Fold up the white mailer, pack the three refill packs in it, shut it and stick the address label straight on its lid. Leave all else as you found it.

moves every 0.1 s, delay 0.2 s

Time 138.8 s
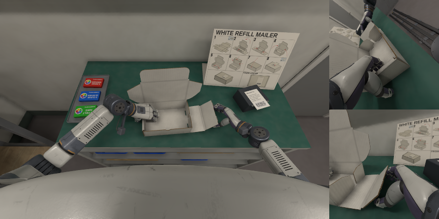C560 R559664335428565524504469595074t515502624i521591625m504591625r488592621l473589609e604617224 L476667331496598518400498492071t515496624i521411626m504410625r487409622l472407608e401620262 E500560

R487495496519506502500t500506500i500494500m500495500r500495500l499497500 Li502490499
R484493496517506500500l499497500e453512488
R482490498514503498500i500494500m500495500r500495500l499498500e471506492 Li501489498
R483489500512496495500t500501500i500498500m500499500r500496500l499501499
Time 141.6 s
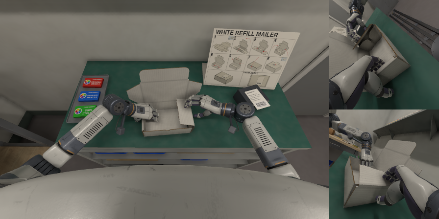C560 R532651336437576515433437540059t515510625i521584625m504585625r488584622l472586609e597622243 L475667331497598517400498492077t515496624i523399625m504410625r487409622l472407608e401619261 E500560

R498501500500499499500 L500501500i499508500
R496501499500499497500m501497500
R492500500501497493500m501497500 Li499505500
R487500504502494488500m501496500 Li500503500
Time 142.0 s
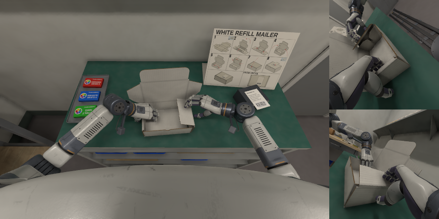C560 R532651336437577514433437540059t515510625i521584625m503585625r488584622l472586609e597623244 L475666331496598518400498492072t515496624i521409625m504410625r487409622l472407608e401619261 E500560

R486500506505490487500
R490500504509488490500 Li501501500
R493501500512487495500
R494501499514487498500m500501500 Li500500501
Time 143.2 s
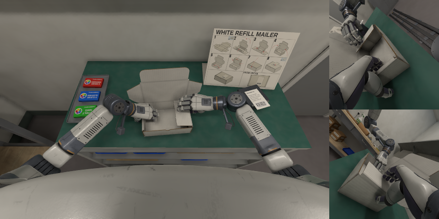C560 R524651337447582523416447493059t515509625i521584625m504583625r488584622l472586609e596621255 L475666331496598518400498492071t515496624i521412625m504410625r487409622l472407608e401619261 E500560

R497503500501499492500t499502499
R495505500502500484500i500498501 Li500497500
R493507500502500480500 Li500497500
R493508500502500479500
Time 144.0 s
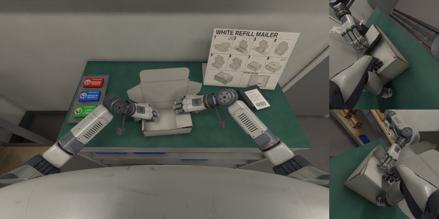C560 R522655337479594526402480491058t514509624i521582626m504583625r488584622l472586609e599618261 L475666331496598518400498492071t515496624i521410626m504410625r487409622l472407608e401619261 E500560

R501507500500500493500t501501500m500495500r500495500l500496500 Li500497499
R502506501500500495500t501506500i500496500m500499500l500495500
R503505501500500496500t501508500m500499500
R504504501
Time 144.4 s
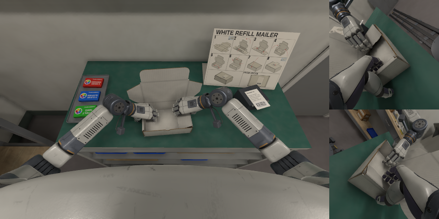C560 R523659337493596527401495491054t515511624i521582625m504577625r488576622l472579609e598618264 L475666331496598518400498492072t515496624i521409625m504410625r487409622l472407608e401619261 E500560

R504503500t500507500i500495500m500497500r500497500l500497500
R504502500500500499500t500507499i500494499m500496499r500496500 Li501499500
R503502500t500508499i500493500m500496500l500497500
R503502501t501509498i500492499m500495499r500497500l500497500 Li501500500
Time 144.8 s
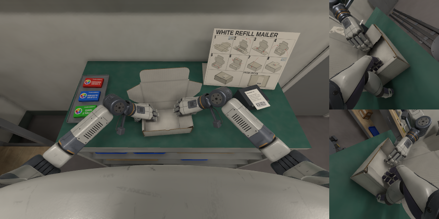C560 R524660337495596527400497491045t515517625i521578625m504576625r488573622l472575609e599617264 L475666331496598518400498492072t515496624i521408625m504410625r487409622l472407608e401619261 E500560

R504502501t501510499i500492500m500495500r500497500l500497500
R504502501500500499500t502510499i500492499m500495500r500497500l500497500 Li500500501
R504502500t501510499i500492499m500495500r500497500l500497500 Li500500501
R504502500t501511498i500490498m500494499r500496500l500496500 Li500500501
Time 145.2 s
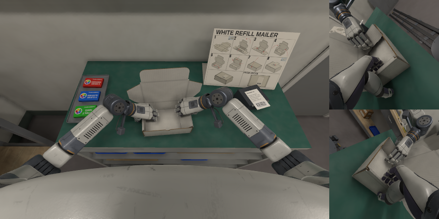C560 R525660337495596527400498491035t515523623i521573625m504571625r488570622l472572609e599617264 L475666331496598518400498492072t515496624i521409625m504410625r487409622l472407608e401619261 E500560

R504502501500500499500t501511498i500490499m500494499r500496500l500496500
R504502501t502511497i500490498m500494498r500496500l500496500 Li501500500
R504502501t502511498i499490498m500493499r500496500l500496500
R505503501t502512497i499488497m500492498
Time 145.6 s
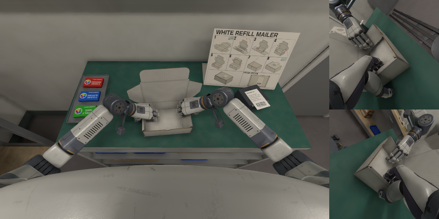C560 R527661337497596527400499491022t515530623i521568625m504567625r488565622l472567609e600617264 L475666331497598518400498492072t515496624i521409626m504410625r487409622l472407608e401619261 E500560

R504504501500500499500t502512497i499487497m500492498r500497500l500497500 Li500501500
R504504501t503513496i500486496m500490497r500496499
R503505501t503514496i500486496r500495498l500498500
R503506501t503515496i499486496m500490497 Li500503499
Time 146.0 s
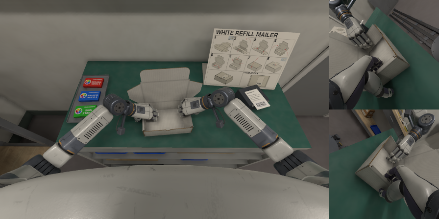C560 R528661337497596527400500491018t514533622i521566625m504565625r488563622l472564609e600616264 L475666331497598518400498492072t515496624i521408626m504410625r487409622l472407608e401619261 E500560

R502507500t503515496i499486496l500498500
R502507500t504516495i499486496m501490497
Rt504518494i500486496l501498500
Rt504519493i500486495m501490496 Li500502501
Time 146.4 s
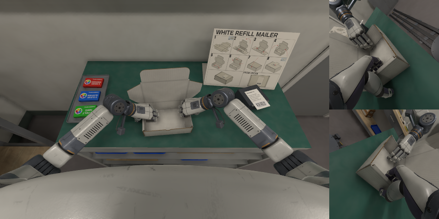C560 R528662337497596527400500491012t514535622i521562624m504562625r487561621l472561609e600616264 L475667331496598518400498492072t515496624i521410625m504410625r487409622l472407608e401619262 E500560

R501505500t504520493i499486495m500490496r501497499l500498500
Rt505521492i499485495m500490496
hold
Rt505523491i500484494m501489496l500499500 Li501501500
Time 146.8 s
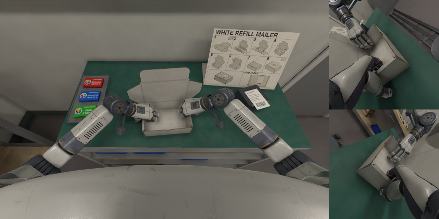C560 R528663337498596527400500491010t514536622i521561624m504560624r488560621l472559609e600616264 L475666331496598518400498492071t515496624i521410625m504410625r487409622l472407608e401619262 E500560

Rt505524490i499483493m501488495r500497499l500499500
hold
Rt506525489i499482493m500488495r500497499l500499500
Lt500499500i500503500m500501500l500501500
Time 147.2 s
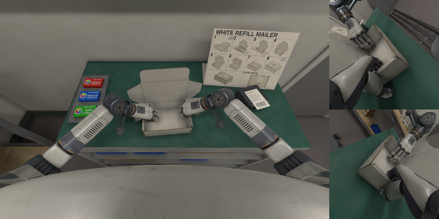C560 R529663337498596527400500491008t514537622i521560624m504560625r488560621l472558609e600616264 L475666331496598518400498492071t515496624i521410625m504410625r487409622l472407608e401619262 E500560

L501493501t500495500i500506500m500505500r500504500l500505501
L503481502
L504466501499498499500t500495500i500504500m500505500r500504500l500505501
L504457497497495497500i500502500m500501500r500504500
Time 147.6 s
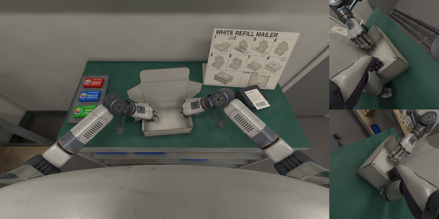C560 R529663337498596527400500491007t515537622i523559625m504559625r488559620l472558609e600616264 L476663331496598518400498492064t515493624i521415625m504414625r487412622l472412609e401619262 E500560

L504454494495491495500t500490500i500506500m500502500
L505458491495488494500t500496500i500503500
L508467489497486493500t500501500i500499500
Ri497483492m501488494r500497499 L511477487499484492500t500504500
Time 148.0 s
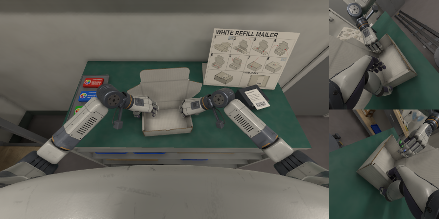C560 R529663337498596527400500491007t515537622i523559625m504559625r488559620l472558609e600616264 L477648329500599513402502483055t515487624i521419625m504416625r487415622l472414609e399618264 E500560

L513485486500483491500e509513475
L514488485500482490500
L515489485500482491500
L515489485500482491500
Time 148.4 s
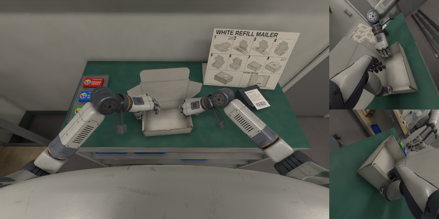C560 R529663337498596527400500491007t514537622i520559624m504559625r488559620l472558609e600616264 L482638324508599513409513461058t515489624i521417625m504416625r487416622l472414609e400620258 E500560

L516491487501482492500
L518494487502482492500
L521498488504482494500
L524501490505482495500
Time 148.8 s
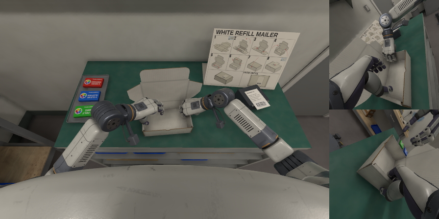C560 R529663337498596527400500491006t514537622i519559624m504559625r488559620l472558609e600616264 L489634318517597517424524439058t515489624i521417625m504416625r487416622l472414609e407626245 E500560

L528504492507482497500
Rt507524490m500487494 L530508494508482498500e548505459
L532511495509482499500e541500466
L533511496509482500500e536498473
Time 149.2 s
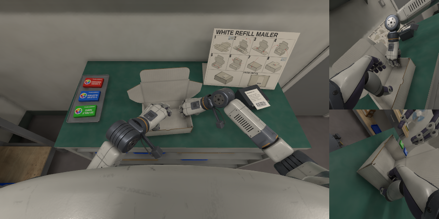C560 R529663337498596527400500491006t514537622i519559624m504559625r488559620l472558609e600616264 L500635314517594530446535423058t515489624i521417625m504416625r487416622l472414609e429632225 E500560

L533511496509481500500e537497478
L533511496509481500500e536496483
L535514497509484500500e532498494
L537517498507487500500e526501508
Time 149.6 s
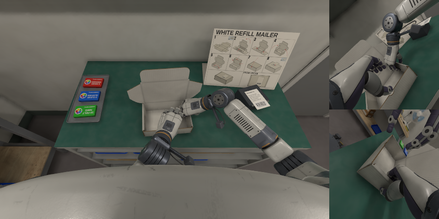C560 R529663337498596527400500491006t514537622i519558624m503558625r488559620l472558609e600616264 L513639313508589545468545417058t515489624i521417625m504416625r487416622l472414609e444631216 E500560

L529514500505491500500e518502513
L514507501
hold
hold
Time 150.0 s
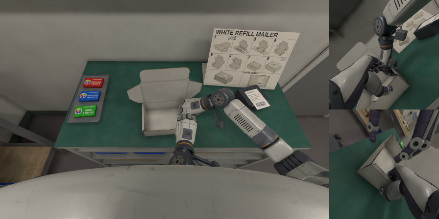C560 R528663337498596527400500490006t514537622i519558624m503558625r488558620l472558609e600616264 L524644312502585552479551417058t515489624i521417625m504416625r487416622l472414609e451631218 E500560

Rm502487493r500498500
hold
hold
L501505501e497502506
Rt507523491r500497499 L503513501500500501500e493504514
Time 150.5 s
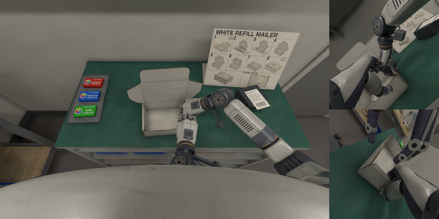C560 R529663337498596527400500491006t514537622i519558624m504558624r487558621l472558609e600616264 L524644312502585552479551417058t515489624i521417625m504416625r487416622l472414609e451631218 E500560

L504519501500500502500e493504515
L503519501499500502500e497502509
L502517500e499501503
L502514500e499500501
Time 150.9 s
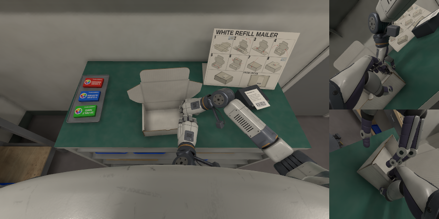C560 R529663337498596527400500491006t514537622i519558624m504558624r487558621l472558609e600616264 L525650312500586552478550417058t515489624i521417625m504416625r487416622l472414609e449632223 E500560

L501513500500500501500e499500501
L500513500
L499513501
Li500505501
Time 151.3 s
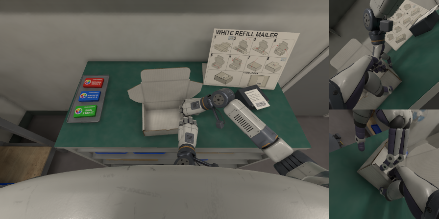C560 R529663338498596527400501491005t514537622i519557624m504557624r487558621l472558609e600616264 L526654312500585553478552417060t515489624i521412625m504416625r487416622l472414609e449632224 E500560

L498510503i501508501
Li501510501
Li501511501
Rt507520492i501487494 Li501512501
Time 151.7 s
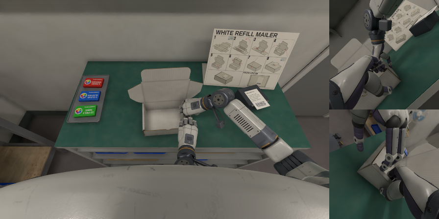C560 R529663338498596527400501491005t514537622i519557624m504557624r487557621l472558609e600616264 L526655312500584554478553418061t515490624i521410625m504416625r487416622l472414609e448632224 E500560

Rt506516495i501489496m501490494 L498511502i501513501
Rt505513496i501491497 L497513502i501514501
Rt505512496i500492497m501491495r500499500 L496514502i501515500
Rt504511497i500494498m500492496 L495515502i501516500
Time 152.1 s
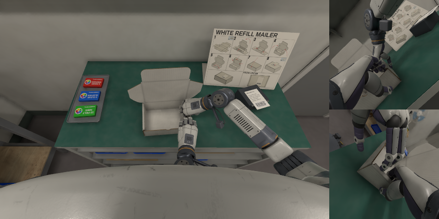C560 R529663338498596527400501491004t515537623i520556624m504556623r487557620l472558609e600617264 L526654312501584554478553418061t515490624i521411625m504416625r487416622l472414609e448632224 E500560

Rt503510497i500495498m500493496 L495516503i501517500
Rt503509497 L495517503i500519500
Rt503511497i500493498m500492496l500498500 Li500520499
Ri500494498 Li500521499
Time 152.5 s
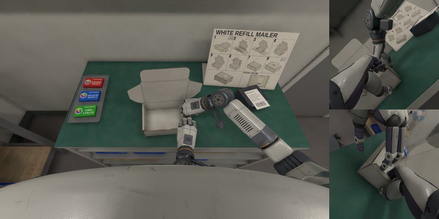C560 R529663338498596527400501491005t515537623i521556624m504556623r487557621l472558609e600617264 L525655312502583555478554419061t515490624i522410625m504416625r487416622l472414609e447632224 E500560

Rt503510497 Li499522499
Li499523499
Rm501492497l501498499 Li499524498
Li499525498
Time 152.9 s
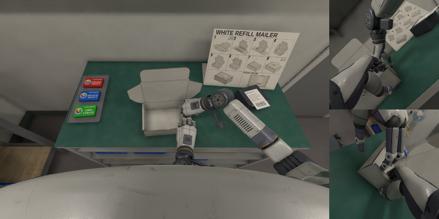C560 R529663338498596527400500491005t515536623i521556624m503556624r487557621l472556609e600617264 L525655312502583555478554419061t515490624i521412625m504416625r487416622l472414609e447632224 E500560

Li499526498
Rt504514496i499493498m501491496l500499500 L497509502
Rm501492496 L498499502i499527497
Rt502507498i500497499m501496498 L495489501494499502500i499527497
R500501501t500499500i501500500m500501500r500501500l500500499 L490481499493500501500t500502500i499522497m500499500r500499500l500499500
Rt500497500i501503500m499503500r500503500l500502500 L477474501490501499500t500512500i500486502m500488500r500488500l500489497
